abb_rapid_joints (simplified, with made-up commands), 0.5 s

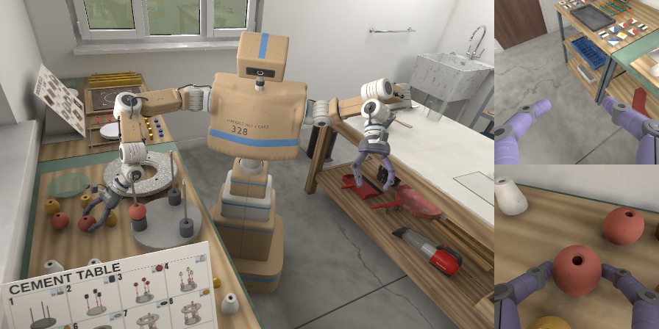R joints 106 47 -125 86 -57 -40 -99, 561 -530 820, 54 -54 -64, -70 -71 0, 49, tips 0 -33 145, 0 33 146. L joints 153 57 -116 110 -71 -1 -129, 511 375 1105, 77 -1 -64, -1 -100 0, 60, tips 0 38 146, 0 -38 146. Torso joints 381. Base. Camera 1224 22 1634, -81 -3 -59, -10 99 8
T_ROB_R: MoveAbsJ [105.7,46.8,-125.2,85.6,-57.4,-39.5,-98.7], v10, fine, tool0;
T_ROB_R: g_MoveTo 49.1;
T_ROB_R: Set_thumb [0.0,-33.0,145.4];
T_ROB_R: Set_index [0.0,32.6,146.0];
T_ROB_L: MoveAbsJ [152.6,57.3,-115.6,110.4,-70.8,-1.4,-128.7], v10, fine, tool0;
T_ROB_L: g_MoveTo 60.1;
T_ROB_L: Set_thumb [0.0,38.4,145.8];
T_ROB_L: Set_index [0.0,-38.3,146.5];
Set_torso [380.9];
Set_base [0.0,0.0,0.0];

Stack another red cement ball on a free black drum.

T_ROB_R: MoveAbsJ [115.3,49.6,-122.7,88.6,-60.7,-34.1,-107.3], v150, fine, tool0;
T_ROB_R: g_MoveTo 34.6;
T_ROB_R: Set_thumb [0.0,-10.5,138.7];
T_ROB_R: Set_index [0.0,-0.3,135.1];
T_ROB_L: MoveAbsJ [152.6,57.3,-115.6,110.5,-70.8,-1.4,-128.7], v10, fine, tool0;
T_ROB_L: g_MoveTo 60.2;
T_ROB_L: Set_thumb [0.0,39.2,145.8];
T_ROB_L: Set_index [0.0,-38.9,146.4];
Set_base [-0.1,0.0,0.0];
